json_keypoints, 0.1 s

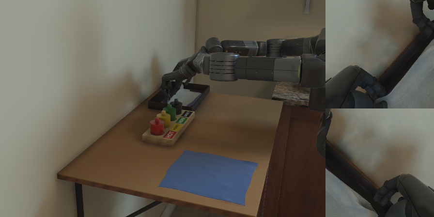R 668 -221 960, 20 2 -98, 96 20 20, 31, tips 15 24 125, 24 70 125, 6 70 126, -10 40 66, -22 39 60. L 654 -29 952, 21 1 -98, -96 20 -21, 0, tips 16 -40 123, 23 -54 125, 6 -53 124, -10 -43 56, -22 -41 51. Base. Camera 23 1507 1531, 37 -86 -36, -92 -40 1
{"right": {"points": [643.4, -223.2, 1077.6, 643.5, -226.1, 954.9, 692.1, -215.7, 965.3], "thumb": [15.2, 24.2, 124.8], "index": [23.7, 69.9, 125.5], "middle": [6.1, 70.2, 125.6], "ring": [-9.7, 40.3, 65.8], "little": [-21.6, 39.0, 59.8]}, "left": {"points": [627.8, -30.7, 1069.6, 643.9, -26.9, 950.3, 663.1, -30.9, 954.5], "thumb": [15.6, -40.5, 122.7], "index": [22.7, -53.8, 124.6], "middle": [5.6, -52.7, 124.2], "ring": [-9.9, -42.6, 55.8], "little": [-21.8, -41.5, 50.7]}, "base": [0.0, 0.0, 0.000]}

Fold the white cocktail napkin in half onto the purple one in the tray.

{"right": {"points": [646.0, -217.3, 1081.8, 644.0, -220.8, 959.1, 693.7, -210.4, 969.0], "thumb": [15.2, 23.7, 124.8], "index": [23.7, 70.4, 125.7], "middle": [6.0, 70.6, 125.8], "ring": [-9.7, 40.5, 65.9], "little": [-21.0, 39.0, 59.5]}, "left": {"thumb": [17.6, -56.5, 116.1], "index": [21.1, -45.1, 120.9], "middle": [5.5, -44.8, 120.0], "ring": [-10.0, -42.9, 55.5], "little": [-20.8, -41.4, 51.5]}, "base": [-0.1, 0.1, 0.000]}
